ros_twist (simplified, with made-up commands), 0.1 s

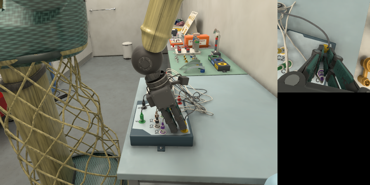R 460 -423 68, 35 -9 -93, -24 -97 0, 11. Base. Camera 290 -896 424, 10 90 -43, 99 -15 -7

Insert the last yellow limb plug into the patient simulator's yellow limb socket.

twist: {linear: {x: 0.000, y: 0.000, z: 0.000}, angular: {x: 0.00, y: 0.00, z: 0.00}}
gripper: {position: 0.026}
cmd_vel: {linear: {x: 0.000, y: 0.000}, angular: {z: 0.00}}
